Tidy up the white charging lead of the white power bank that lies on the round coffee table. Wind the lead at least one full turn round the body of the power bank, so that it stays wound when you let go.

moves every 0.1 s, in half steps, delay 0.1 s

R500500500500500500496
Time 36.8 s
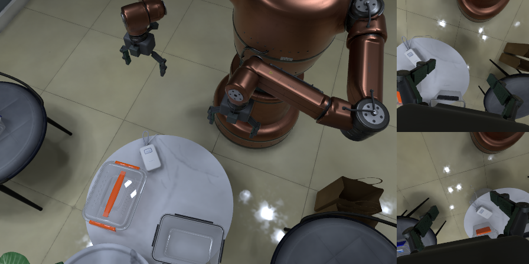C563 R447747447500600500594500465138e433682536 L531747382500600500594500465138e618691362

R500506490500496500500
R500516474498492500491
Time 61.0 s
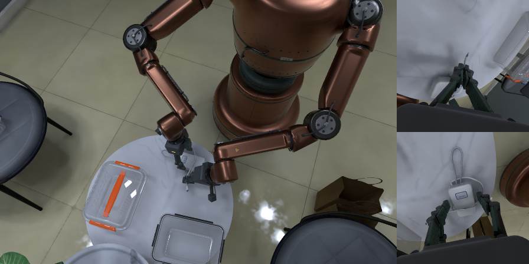C563 R487805377519598495527500596080e443725463 L491809352448584515415447502002e604728378

R426400521502500500503 L478504512484512468500
R424410523e461430535 L476506514485512464500
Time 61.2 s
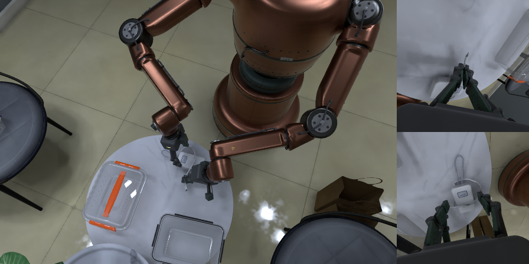C563 R483797378519598495527500596083e440720465 L489810353453587514412452506002e599726379

R430420521 L474504512483512464500
R442436517 L476502510485512466500
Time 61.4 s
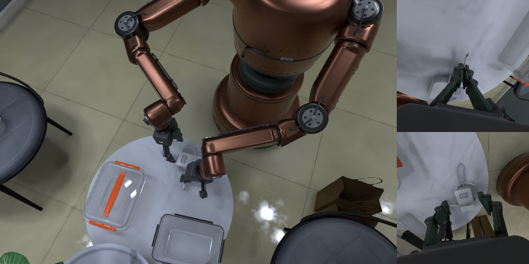C563 R476789380519598495527500596086e436715468 L488810354462592512409461511002e591723382

R454450513 L480502510486510472524
R472470508 L488500506490506482500
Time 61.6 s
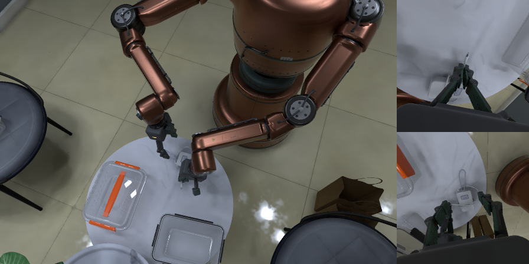C563 R471783381519598495527500596086e434710471 L486811355472595509406471515002e581720387

R486484504
L500500500496502496500
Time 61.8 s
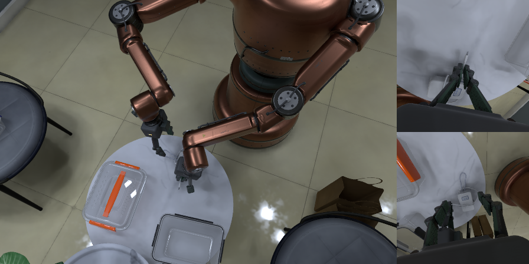C563 R468780382519598495527500596086e433708472 L484811355478597507404477518008e573718393

hold
hold
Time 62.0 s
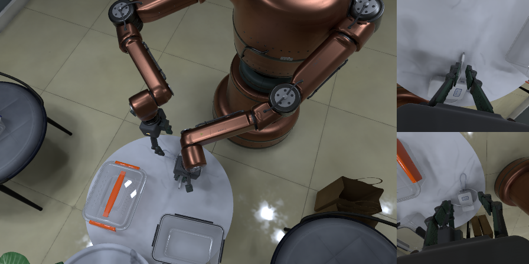C563 R467780382519598495527499596086e433707472 L484811355480598506404479519023e571717394

L500496500
L502484500
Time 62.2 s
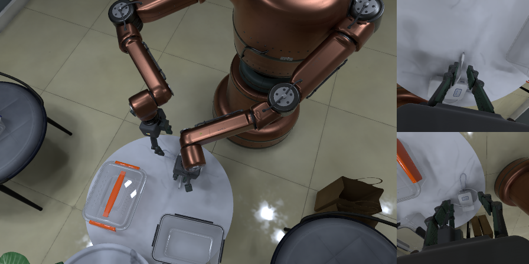C563 R467780382519598495527499596086e433707472 L484811356480598506404479520026e571717395

L504466500
L508444498
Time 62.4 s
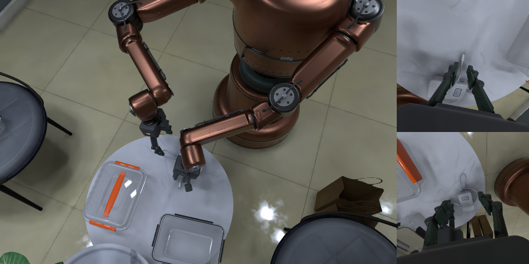C563 R467780382519598495527499596086e433707472 L484811356480598505404479520026e571717394

L512426498500500500521e553468435
L522410494
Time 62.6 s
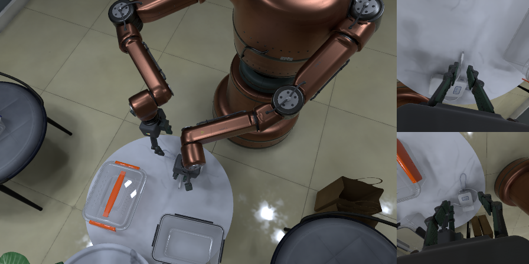C563 R467780382519598495527499596086e433707472 L484807355480598505404479520026e574716390

L530400492502500500534
L536400493
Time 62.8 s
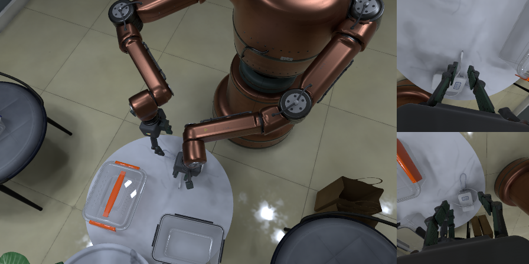C563 R467780382519598495527499596086e433707472 L485801355480598505404480520035e579713385

L534406493502500500527
L530424494
